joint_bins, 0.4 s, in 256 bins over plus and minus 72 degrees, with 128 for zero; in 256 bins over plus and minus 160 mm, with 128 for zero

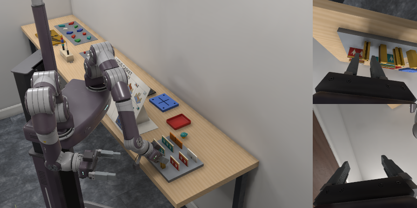R joints 62 19 48 123 -76 -88 -7, 370 -311 276, 97 24 -7, -24 97 6, 94. L joints -45 44 52 57 122 -51 -36, 449 8 57, 41 52 -75, -78 62 0, 34. Torso joints 839. Base. Camera 864 -1217 1238, -28 78 -56, 95 32 -2

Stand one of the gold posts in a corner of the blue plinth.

128 128 128 128 128 128 128 255 128 128 128 128 128 128 128 0 128 128 128 128
